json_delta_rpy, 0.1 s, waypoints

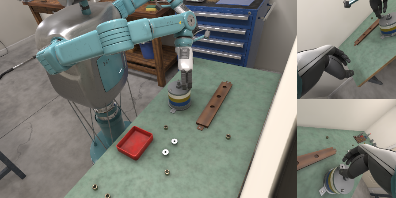R 551 -87 119, 0 0 -100, 20 -98 0, 25, tips 15 27 124, 24 67 125, 6 67 125. L 468 225 169, 0 0 -100, -97 25 0, 27, tips 15 -26 125, 23 -68 126, 6 -68 126. Base. Camera 722 -700 606, -38 66 -65, 91 39 -14

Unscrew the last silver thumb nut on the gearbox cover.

{"right": {"position": {"x": 0.4, "y": 0.9, "z": -9.0}, "rotation": {"roll": 0.0, "pitch": 0.0, "yaw": -24.0}, "grip": 0.20, "thumb": {"thumb_x": 0.0, "thumb_y": 4.0, "thumb_z": 0.0}, "index": {"index_x": -1.0, "index_y": -4.0, "index_z": 0.0}, "middle": {"middle_x": 0.0, "middle_y": -5.0, "middle_z": 0.0}}, "left": {"position": {"x": -0.3, "y": 0.1, "z": -0.1}, "thumb": {"thumb_x": 0.0, "thumb_y": 0.3, "thumb_z": 0.1}, "index": {"index_x": 0.0, "index_y": 0.2, "index_z": 0.2}, "middle": {"middle_x": -0.1, "middle_y": 0.2, "middle_z": 0.2}}}
